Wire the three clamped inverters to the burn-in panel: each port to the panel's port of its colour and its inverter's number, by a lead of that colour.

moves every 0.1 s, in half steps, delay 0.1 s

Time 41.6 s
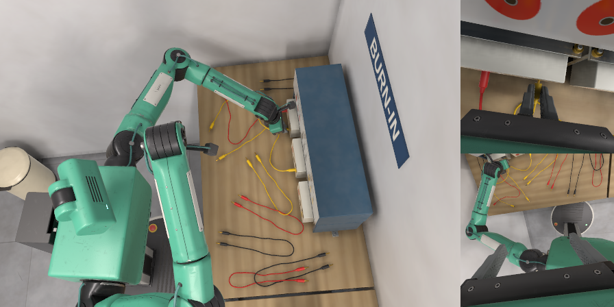C566 R452744354498597526508526404110e465736260 L529895445539592503508500400011e425816475

hold
L506496499
L496496499
L493496497
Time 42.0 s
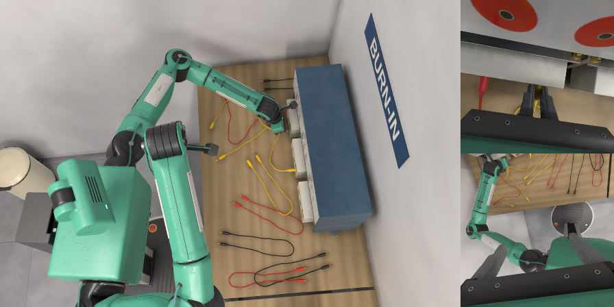C566 R453744354498597525508526404110e465736260 L530895445541591503508500400011e425816475

hold
hold
L495496497500500498517
hold
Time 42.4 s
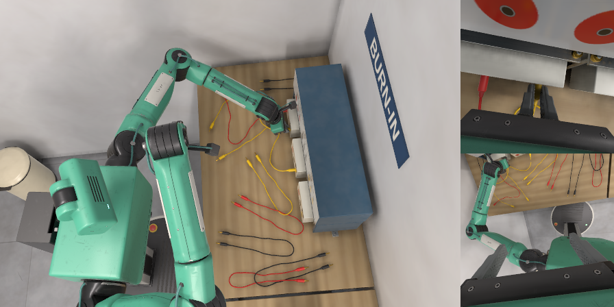C566 R453744354498597525508526404110e465736259 L530895445542591503508500400023e425815475

L495496497500500500500
hold
L500496498
L496488499
L489478498500500500497
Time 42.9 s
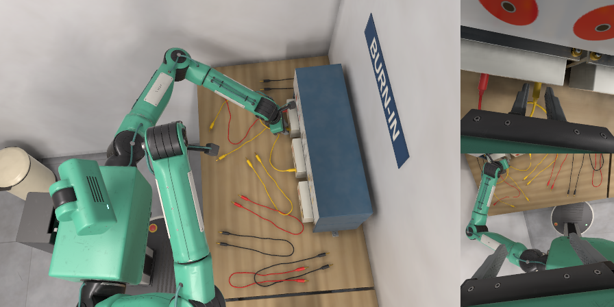C566 R453744354498597525508526404110e465736260 L530894445542591503508500400028e424815475

L472460496500498500500
L459446491498492502495
L450450479491474506500
L447462467486454511500
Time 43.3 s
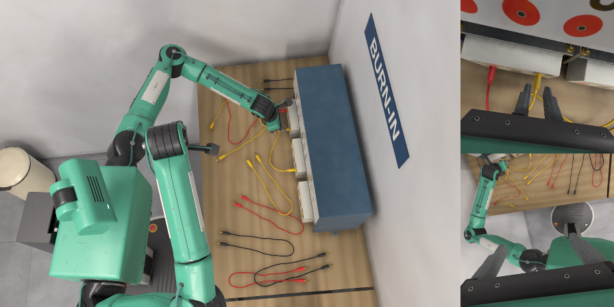C566 R452744354498597525508526404110e465736260 L523886444541591504514498401021e418811478

L451480456483436516500
L457492448481424517500
L458498444483420516500
L459498446485418516500e538514485
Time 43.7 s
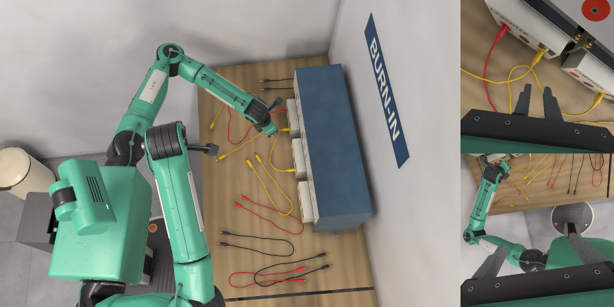C566 R453744354498597525508526404110e465736259 L513882434527596509560490420021e422812476

L459498446489416515500e540514485
L459498446495416513500e543518482
L462502449499418513500
L467504456501416512500
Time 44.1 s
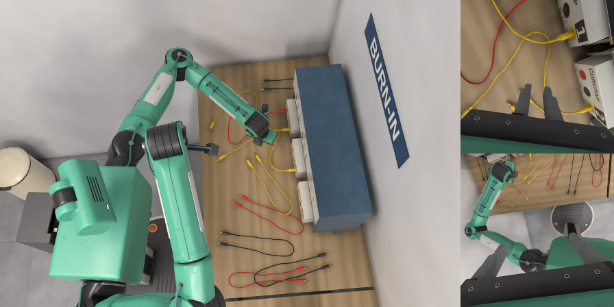C566 R453744354498597525508526404110e465736260 L505882423510598515596494471021e430816473

L474508467504416509500
L480514476508420506500
L486524483510432506500
L491530488509448504500
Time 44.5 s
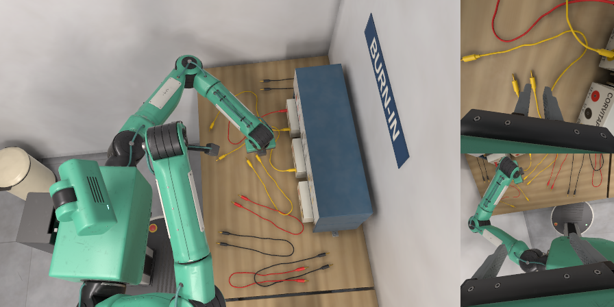C566 R453744354498597525508526404110e465736260 L500885416494598519595500531021e437822468

L494528493506470501500
L495522497502488500500
L498512498
hold
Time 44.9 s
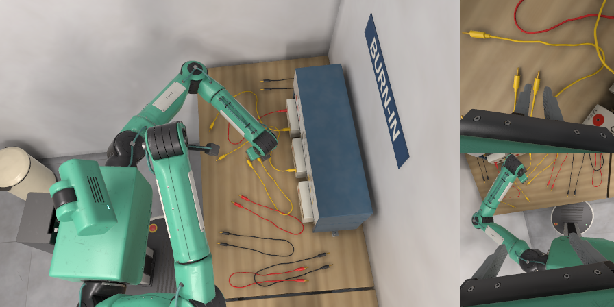C566 R453744354498597525508526404110e465736260 L499891415488597521587500549021e439825466

hold
hold
L500510498e505498497
L500526498
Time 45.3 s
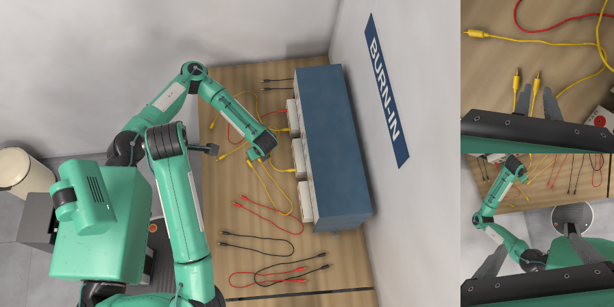C566 R453744354498597525508526404110e465736260 L500892415488597521587500549021e439825466

L498538498
L498542498
L500532498
L497518497500498500478
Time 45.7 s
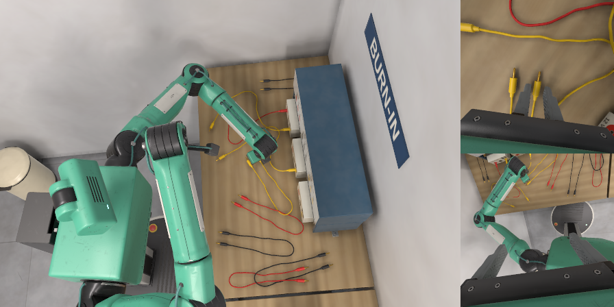C566 R453744354498597525508526404110e465736260 L500901415488597521587500548021e440827465

hold
hold
L498498498
hold
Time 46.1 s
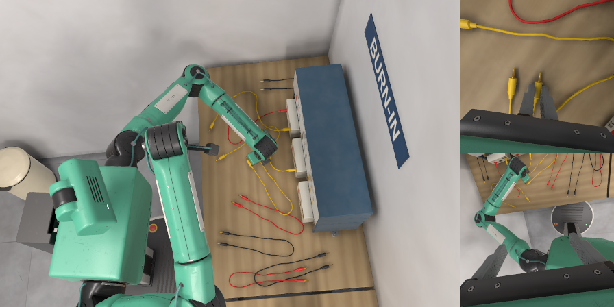C566 R453744354498597525508526404110e465736260 L500902415488597521587500549011e440828465

L498490498500502500500
L499478496500504500500
L504460483498518500500
L509444467494534499500
L515436447490554500500
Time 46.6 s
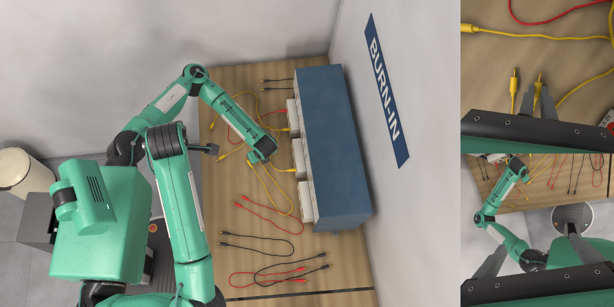C566 R453744354498597525508526404110e465736260 L500896413490597520591501540011e441826465

L518440428488572501500e535486484
L525456412490580500500
L529474401491582498500
L529490395493584495500
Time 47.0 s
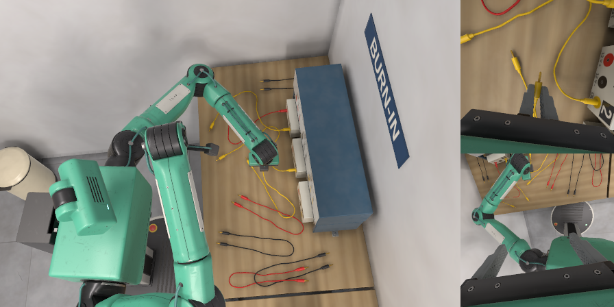C566 R453744354498597525508526404110e465736260 L506885397499599515599503488011e450825459

L530496391495584495500
L530498391499584494500e560510441
L531496392500584492500e560500439
L531498392502582489500
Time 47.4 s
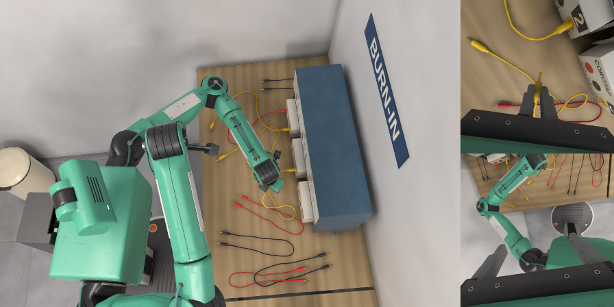C566 R453744354498597525508526404110e465736260 L513885374511599510572499431011e463827447

L532502396504580489500
L533518419504570491500
L536532443505558493500
L538540471505540493500
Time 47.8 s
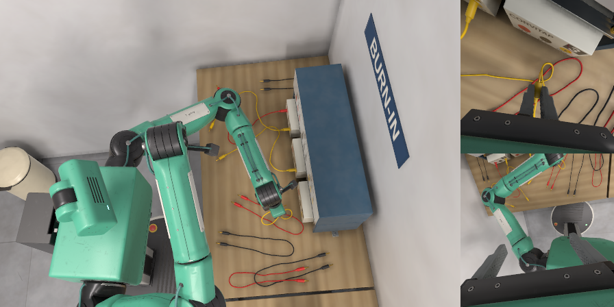C566 R453744354498597526508526404110e465736260 L521888354521598503524498403011e471829435

L537538490503524495500e510506481
L527526500501512496500
L516510500500504498500
hold
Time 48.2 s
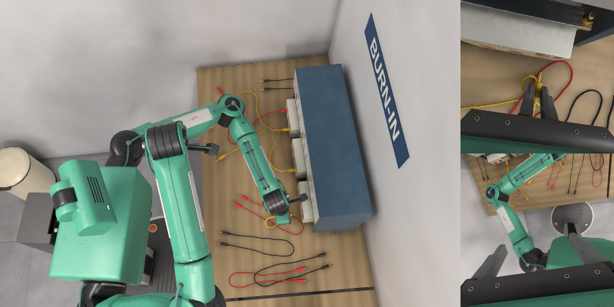C566 R453744354498597525508526404110e465736260 L528895352524597502508500400011e473830433

L500498498
hold
hold
L510498500
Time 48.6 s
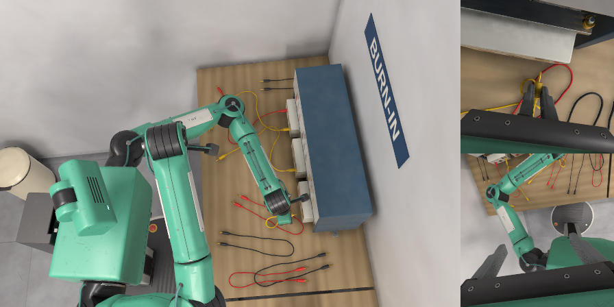C566 R453744354498597525508526404110e465736260 L528895352524597502508500400011e473830432

L521498501
L523498501
L518498500
L518496500
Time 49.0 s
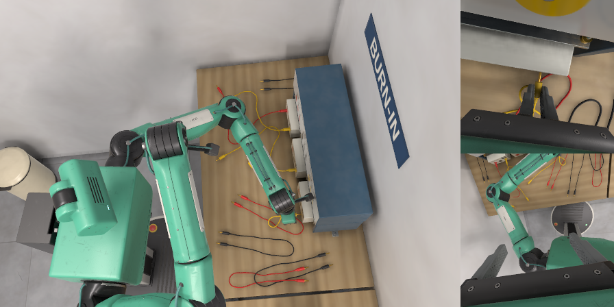C566 R453744354498597525508526404110e465736260 L533896353524597502508500400011e474830431

L520496499
L531498501
L533498501
L525498501
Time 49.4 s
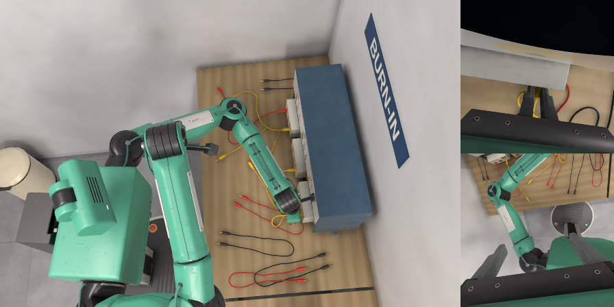C566 R452744354498597525508526404110e465736260 L537895353522598502508500400011e475830429

hold
L508498500
L498498498
L496498499
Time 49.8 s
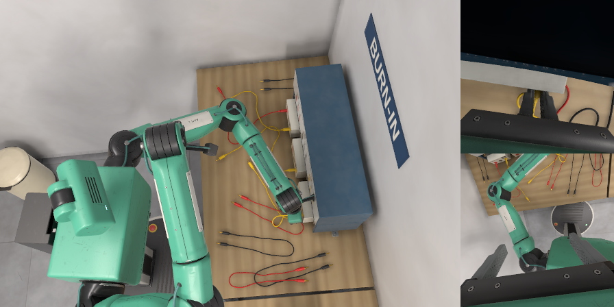C566 R453744354498597525508526404110e465736260 L537895353523597502508500400011e475830429

hold
hold
hold
L498498498500500500517
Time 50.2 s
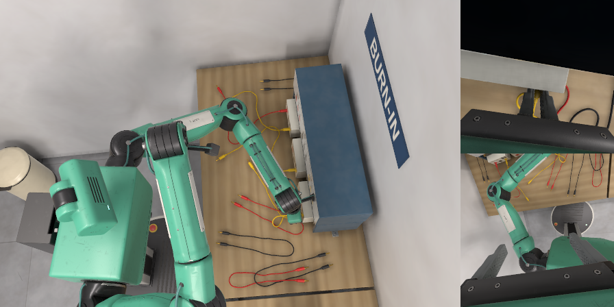C566 R453744354498597525508526404110e465736260 L537895353523597502508500400011e475830429

hold
hold
hold
L498496498
L493490497
